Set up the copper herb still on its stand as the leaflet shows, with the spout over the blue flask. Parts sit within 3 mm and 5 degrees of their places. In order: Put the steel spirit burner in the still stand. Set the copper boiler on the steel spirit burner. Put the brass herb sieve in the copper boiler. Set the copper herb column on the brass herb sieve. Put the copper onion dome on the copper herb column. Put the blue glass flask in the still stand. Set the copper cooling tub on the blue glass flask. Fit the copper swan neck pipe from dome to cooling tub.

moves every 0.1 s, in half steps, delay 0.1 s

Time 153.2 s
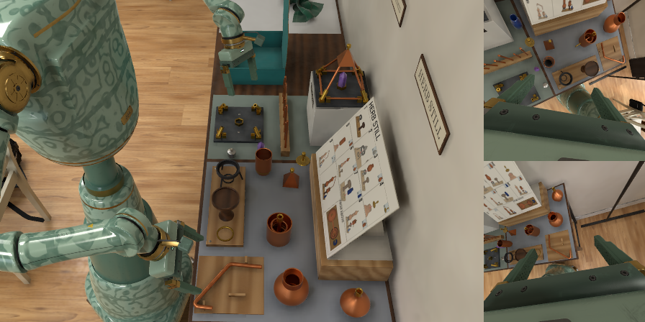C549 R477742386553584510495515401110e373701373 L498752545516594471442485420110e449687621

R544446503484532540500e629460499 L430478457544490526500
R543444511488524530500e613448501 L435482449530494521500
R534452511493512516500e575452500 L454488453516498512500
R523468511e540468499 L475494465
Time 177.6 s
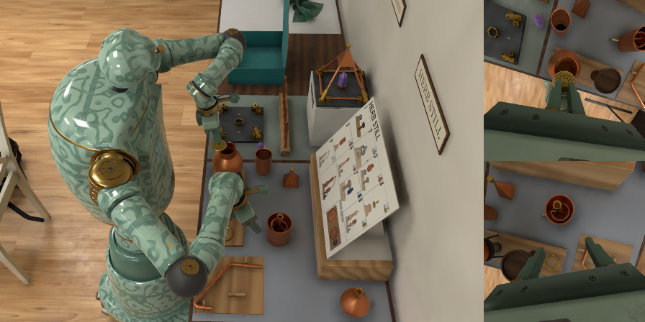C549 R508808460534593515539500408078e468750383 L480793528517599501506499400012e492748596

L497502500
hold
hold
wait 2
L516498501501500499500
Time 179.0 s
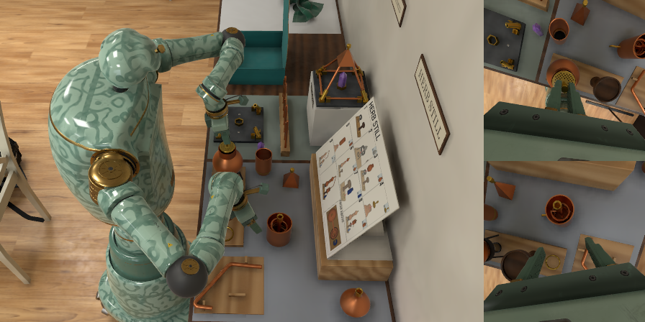C549 R508808460534593515539500408078e468750383 L487795528517598502506501400012e491748598

L499516501
L499520501
L499518501
L500518500
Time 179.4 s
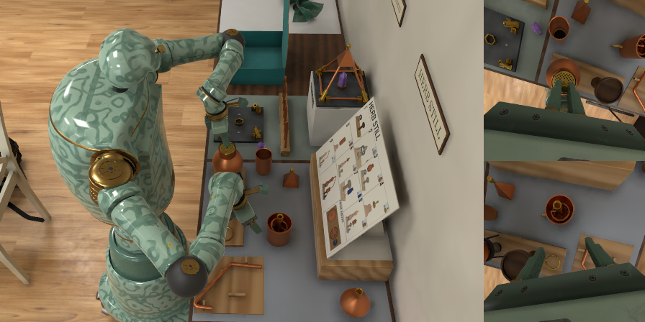C549 R508808460534593515539500408078e468750383 L487798528517598502506501400012e490750598

L500518500
L499514499e501496501
L499508499e503488500
hold
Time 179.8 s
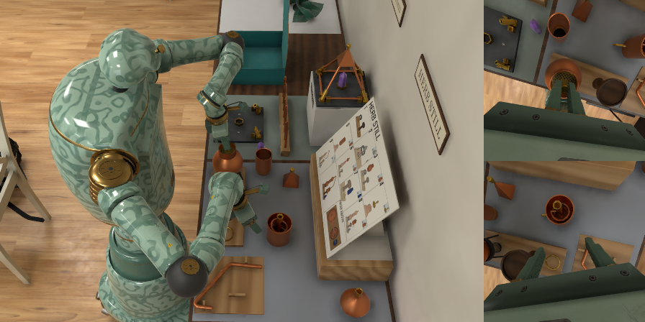C549 R508808460534593515539500408078e468750383 L487801528517598502506501400012e490751598

L499502501
hold
hold
L499502501500500500518
hold
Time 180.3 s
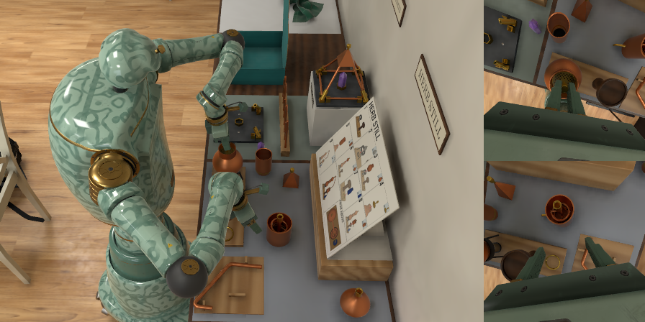C549 R508808460534593515539500408078e468750383 L487802528517598502506501400013e490750598

hold
hold
L500492500
L500478500
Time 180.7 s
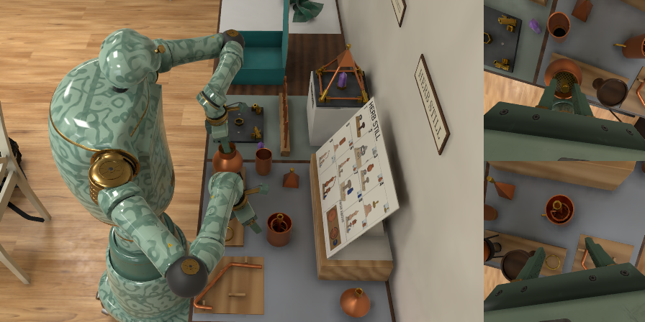C549 R508808460534593515539500408078e469750383 L486802528517598502506501400030e490750598

R500500508 L503466506
R500500520 L510462515
R501502542499494501500 L529468536500500497500
R503502572499488501500 L552478564500500494500
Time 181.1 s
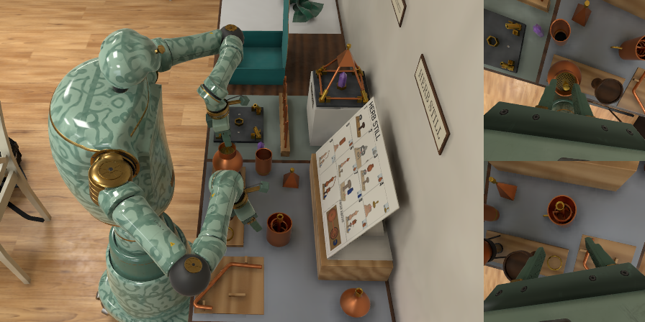C549 R508808463534593515539500408078e470751385 L488795530518598502506501400030e490746600

R506500597499484501509 L567486586500500492500
R511500613497480503500 L573490600501498490500
R514498621497476503500 L574490605501498487500
R515496623497474503500 L573488606501500487500
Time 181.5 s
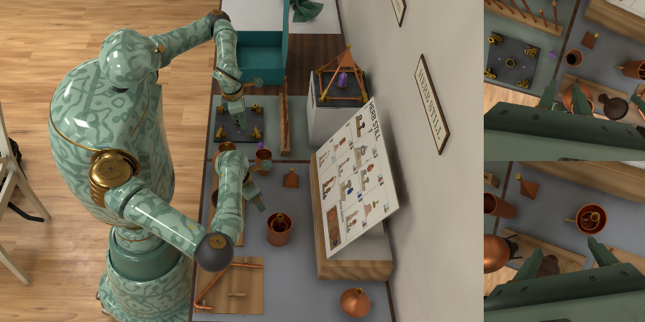C549 R510809484530594517550500414087e483752400 L502792548523597502507500400030e479743616

R516496621499474501500 L574486608501500487500
R516496621499474501500 L573486609501498487500
R516498621499476501500 L571486608501498487500
R512500623499476504500 L571484608503498489500
